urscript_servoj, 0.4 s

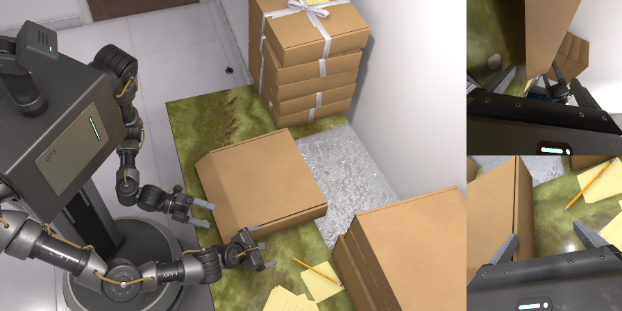R joints 55 -6 -77 46 -30 -9 -115, 611 174 83, 31 68 -67, 81 -56 -20, 110. L joints -14 8 -53 101 69 -3 -82, 396 176 79, 94 27 -19, 14 17 97, 110. Torso joints 810. Camera 844 -375 1491, -29 47 -83, 86 50 -2
servoj([0.9559, -0.1085, -1.3509, 0.8094, -0.5237, -0.1587, -2.0023]) # right
rq_move(0) # right
servoj([-0.2493, 0.1322, -0.9262, 1.7606, 1.2111, -0.0561, -1.4260]) # left
rq_move(1) # left
set_torso([0.810])

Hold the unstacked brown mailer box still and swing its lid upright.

servoj([0.9551, -0.1278, -1.3790, 0.7757, -0.5115, -0.1829, -2.0255]) # right
servoj([-0.1873, 0.1410, -0.8800, 1.7261, 1.1733, -0.1130, -1.3985]) # left
rq_move(0) # left
